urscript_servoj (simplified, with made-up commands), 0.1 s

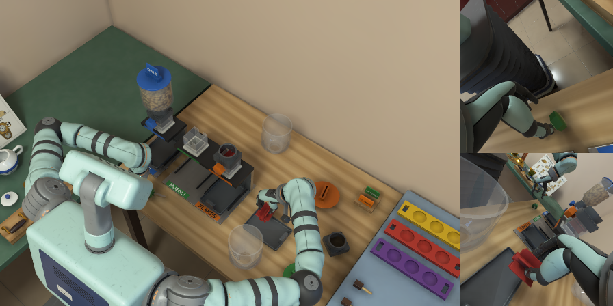R joints 65 58 -47 87 129 -84 -33, 544 -182 107, 0 0 -100, -2 100 0, 10, tips 13 26 104, 20 49 105, 3 49 105. L joints 63 66 -59 130 117 -106 -52, 379 202 78, 45 14 -88, 84 28 47, 31, tips 13 -9 105, 13 -69 105, 5 -37 62. Torso joints 167. Base. Camera -165 -556 1478, 48 35 -80, 58 -81 -1
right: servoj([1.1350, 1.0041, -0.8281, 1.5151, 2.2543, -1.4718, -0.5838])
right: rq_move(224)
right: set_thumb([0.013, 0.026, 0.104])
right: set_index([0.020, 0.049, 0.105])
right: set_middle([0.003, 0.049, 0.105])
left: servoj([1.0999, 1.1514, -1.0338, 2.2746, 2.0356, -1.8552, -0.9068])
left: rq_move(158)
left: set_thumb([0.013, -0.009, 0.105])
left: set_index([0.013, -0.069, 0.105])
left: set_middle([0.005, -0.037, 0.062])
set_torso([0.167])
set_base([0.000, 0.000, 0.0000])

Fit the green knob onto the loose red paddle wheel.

right: rq_move(255)
right: set_thumb([0.015, 0.043, 0.098])
right: set_index([0.017, 0.035, 0.099])
right: set_middle([0.004, 0.042, 0.102])
left: servoj([1.0576, 1.1233, -1.0344, 2.2096, 1.9879, -1.8525, -1.0059])
left: rq_move(157)
set_base([0.000, 0.000, 0.0002])
